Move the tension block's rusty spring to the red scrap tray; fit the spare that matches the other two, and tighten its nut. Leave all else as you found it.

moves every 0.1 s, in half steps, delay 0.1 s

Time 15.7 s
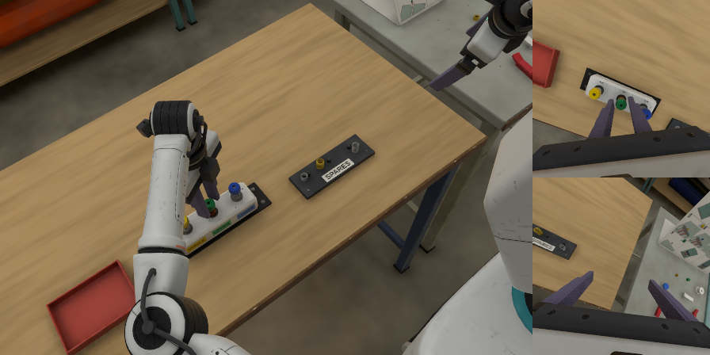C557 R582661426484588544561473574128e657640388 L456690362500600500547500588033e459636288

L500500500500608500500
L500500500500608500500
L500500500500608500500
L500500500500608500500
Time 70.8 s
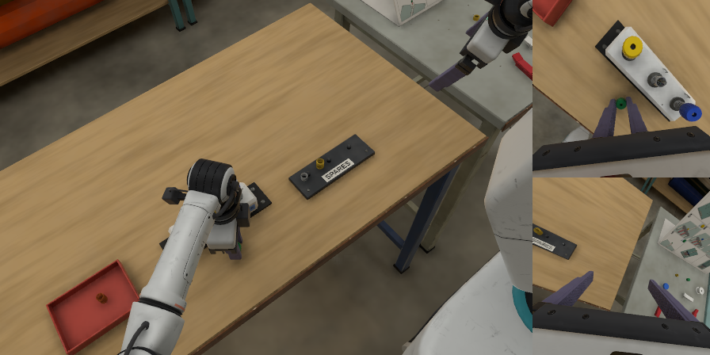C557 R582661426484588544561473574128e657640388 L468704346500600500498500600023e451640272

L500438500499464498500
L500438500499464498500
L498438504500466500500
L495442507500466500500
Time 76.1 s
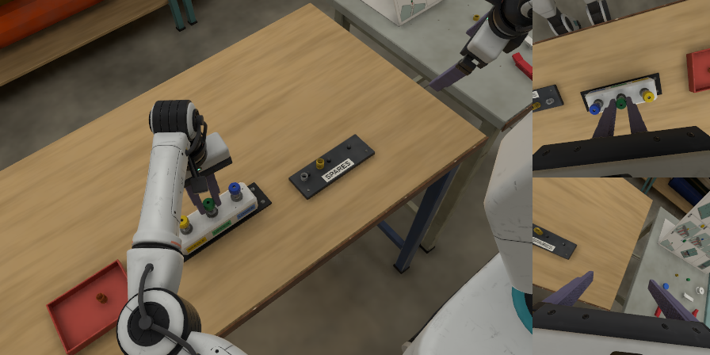C557 R582661426484588544561473574128e657640388 L456689362500600500409500458023e458631288

L500502500500522500500
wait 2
L500502500500500500514
L500502500500500500509
hold
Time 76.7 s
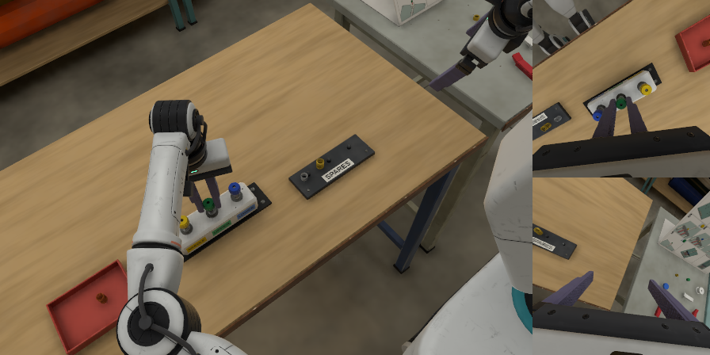C557 R582661426484588544561473574128e657640388 L456689362500600500403500476023e458631288

hold
hold
hold
L500498500500492500500
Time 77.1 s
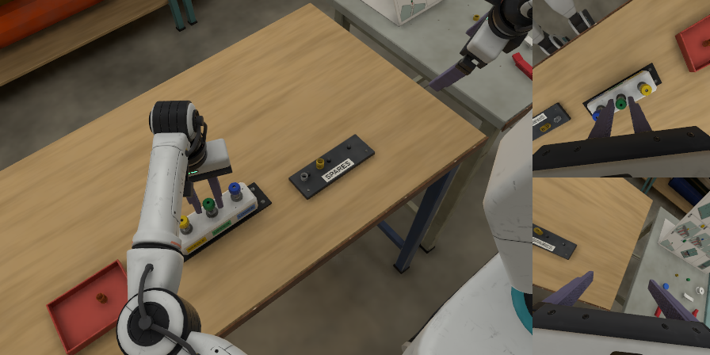C557 R582661426484588544561473574128e657640388 L456690362500600500403500476032e458631287

L500500500500454500500
L500500500500414500500
L500500500500396500500
L500498500500392500500
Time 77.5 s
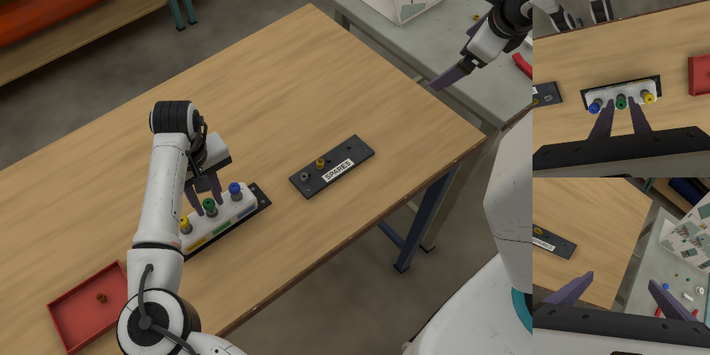C557 R582661426484588544561473574128e657640388 L456689362500600500422500437032e458631287

L500500500500390500500
L500500500500390500500
L500500500500392500500
L500500500500392500500
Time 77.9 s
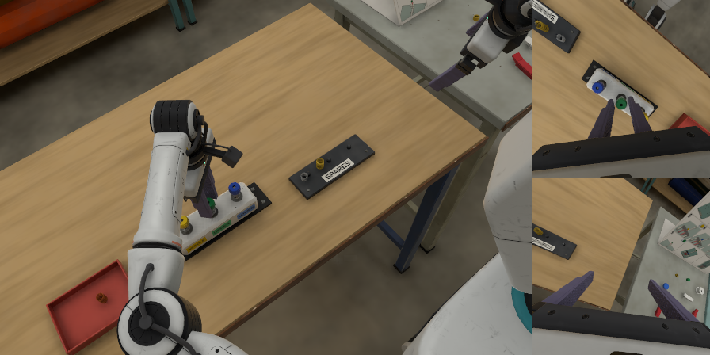C557 R582661426484588544561473574128e657640388 L456689362500600500493500400032e458631288

L500500500500392500500
L500500500500392500500
L500500500500392500500
L500500500502392499500
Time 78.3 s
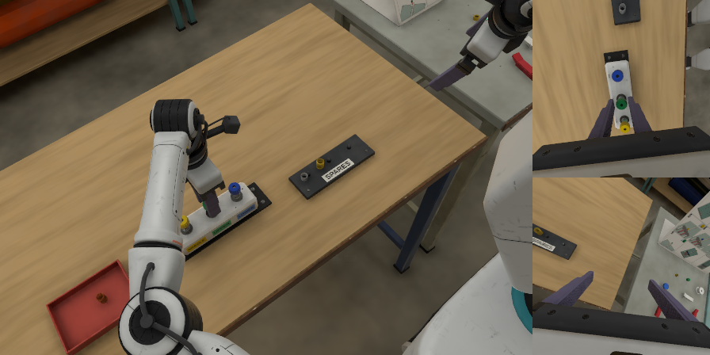C557 R582661426484588544561473574128e657640388 L456689362500600499568500426032e458631288

L500500500502392499500
L500500500500390500500
L500500500500390500500
L501500502500392500500
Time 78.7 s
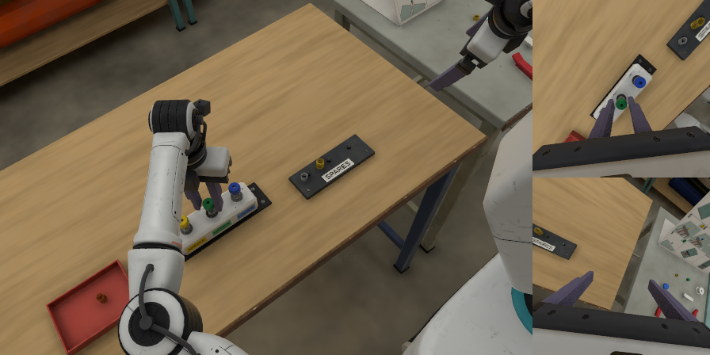C557 R582661426484588544561473574128e657640388 L456689362500600500600500499032e458632288

L500500500500392500500
L500500500500392500500
L500500500500392500500
L500500500500392500500
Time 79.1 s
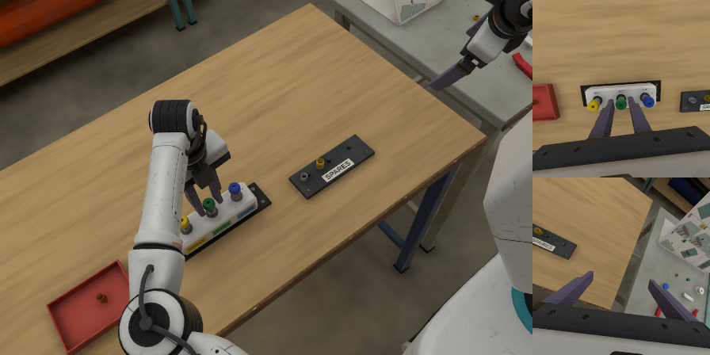C557 R582661426484588544561473574128e657640388 L456689362500600500569500572032e458632288

L500500500500392500500
L500500500500392500500
L500500500500390500500
L500500500500390500500e500494500
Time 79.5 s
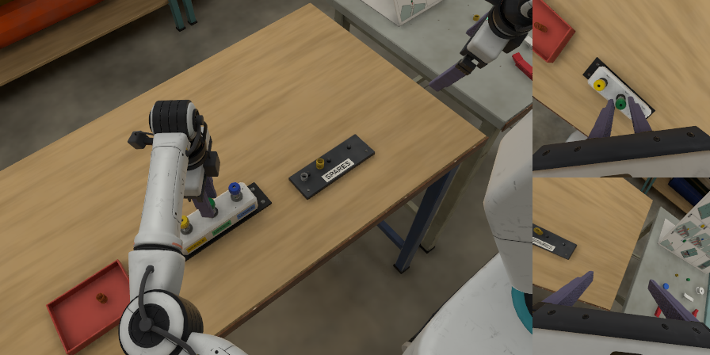C557 R582661426484588544561473574128e657640388 L456689362500600500495500600032e458633288

L500500500500392500500
L500498500500392500500
L500500500499392498500
L500500500499400498500
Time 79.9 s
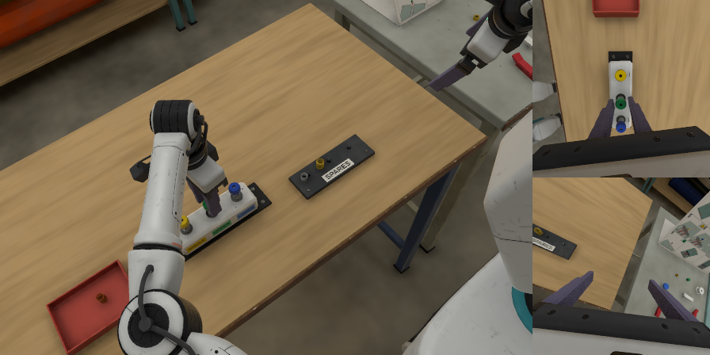C557 R582661426484588544561473574128e657640388 L456689362500600500424499565032e458632288

L500500500500436500500
hold
hold
hold
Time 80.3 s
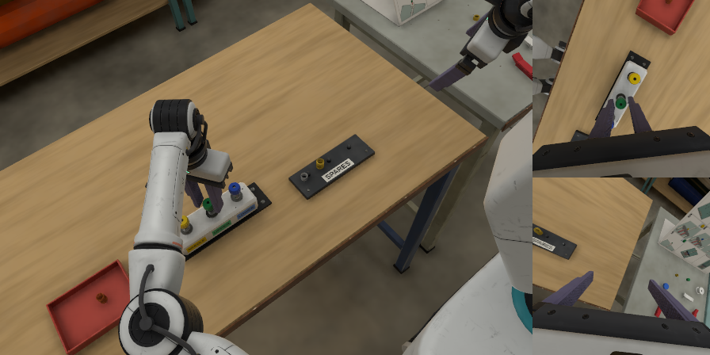C557 R582661426484588544561473574128e657640388 L456689362500600500405500531032e458632288

L500500500500500500467
hold
hold
hold
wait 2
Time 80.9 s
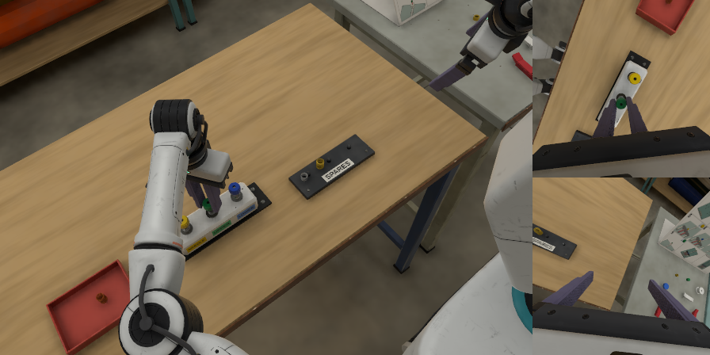C557 R582661426484588544561473574128e657640388 L456689362500600500405500531024e458632288

L500500500500524500500
L500500500500568500500
L500502500500598500500
L498500501500608500500
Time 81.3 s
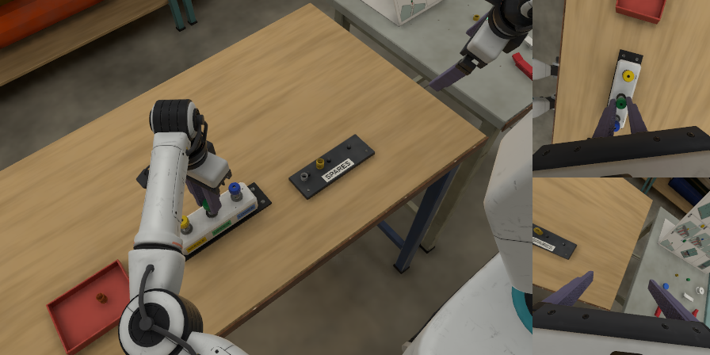C557 R582661426484588544561473574128e657640388 L456689362500600500420500560023e458632288

L497500500500608500500
L498500501500608500500
L498502501500608500500
L498502501500610500500
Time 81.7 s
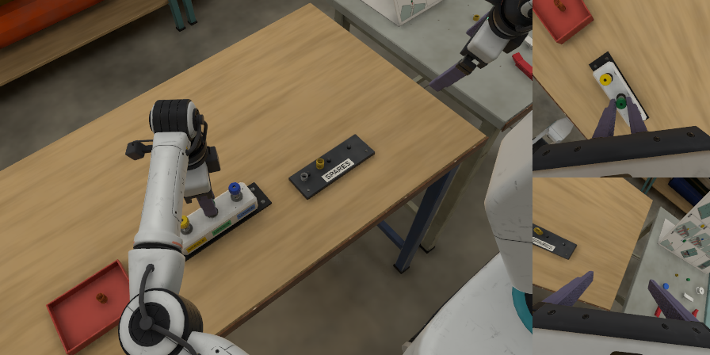C557 R582661426484588544561473574128e657640388 L456689362500600500489500599023e458632288

L498502501500610500500
L498500501500608500500
L497500503500608500500
L497500503500608500500
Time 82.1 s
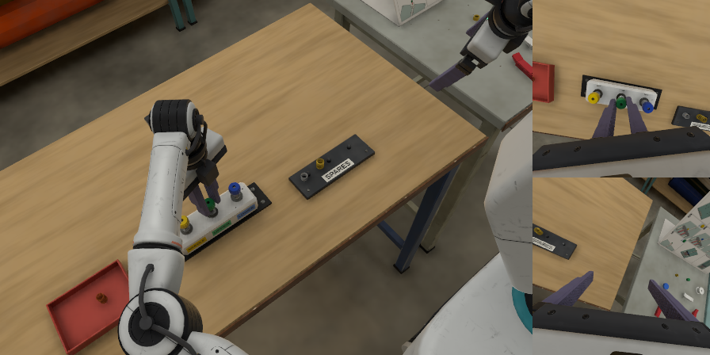C557 R582661426484588544561473574128e657640388 L456689362500600500565500576023e458632288

L497502503501608502500
L498502504503610500500
L500502503500610500500
L500500503500608500500
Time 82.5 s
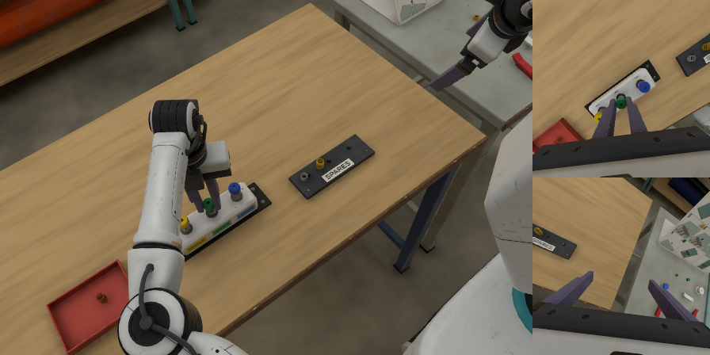C557 R582661426484588544561473574128e657640388 L456689362500600499600500504023e458631288

L500500503502608499500
L500502503502610499500
L500502503502610499500
L500502503500608500500
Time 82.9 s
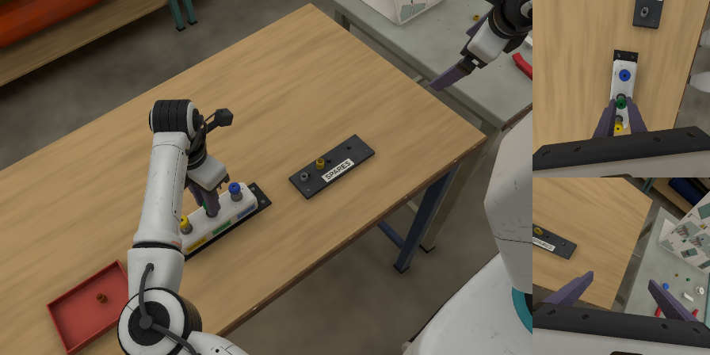C557 R582661426484588544561473574128e657640388 L456689362500600500571500430023e458631288

L501502502500608500500
L501500502502610499500
L501500502500610500500
L501500502500608500500
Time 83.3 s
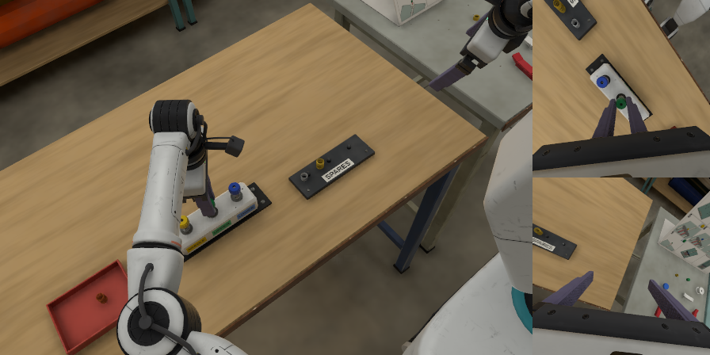C557 R582661426484588544561473574128e657640388 L456689362500600500497500400023e458631288

L501500502500608500500
L501500502500610500500
L501500502500610500500
L500500500500608500500
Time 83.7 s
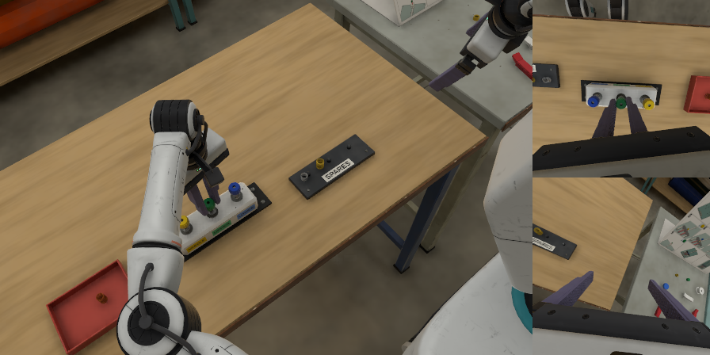C557 R582661426484588544561473574128e657640388 L456689362499600500425500434023e458631288

L500500500500584500500
L500500500500540500500
L500500500500510500500
hold
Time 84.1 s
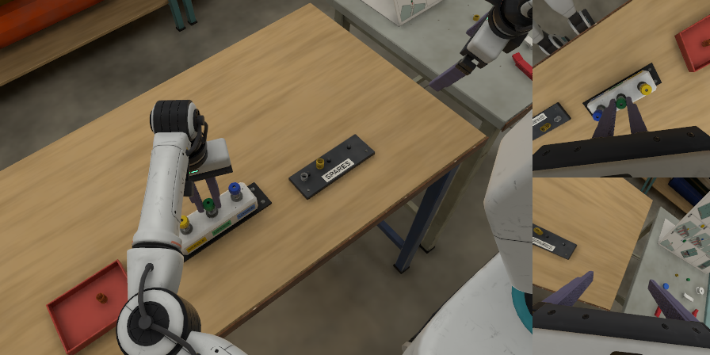C557 R582661426484588544561473574128e657640388 L456689362500600500403500476023e458631288

hold
L500500500499500498515
L500500500499500498509
hold
hold
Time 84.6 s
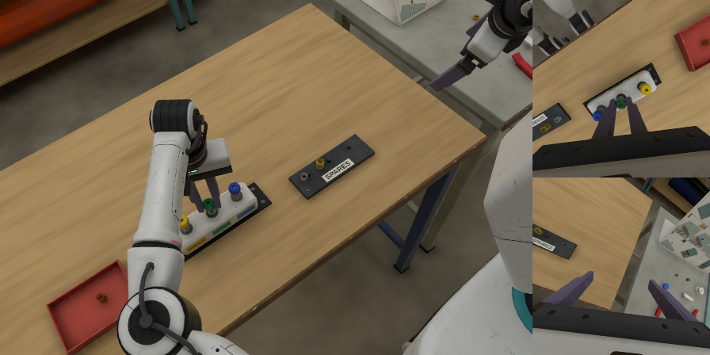C557 R582661426484588544561473574128e657640388 L456689362500600500403500476023e458631288

hold
hold
L500500500500476500500
L500502500500432500500
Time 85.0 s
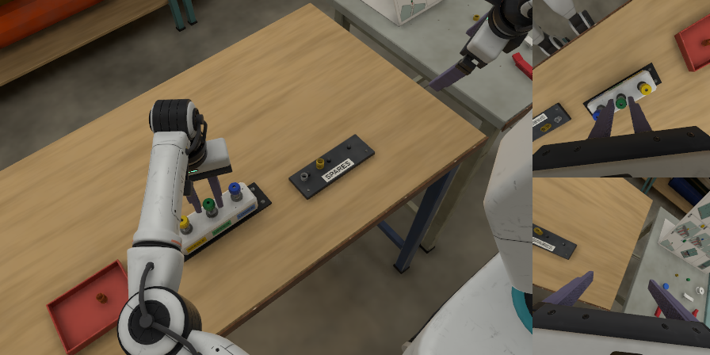C557 R582661426484588544561473574128e657640388 L456689362500600500403500476032e458631288

L500502500500402500500
L500500500500392500500
L500498500500392500500
L500500500500392500500
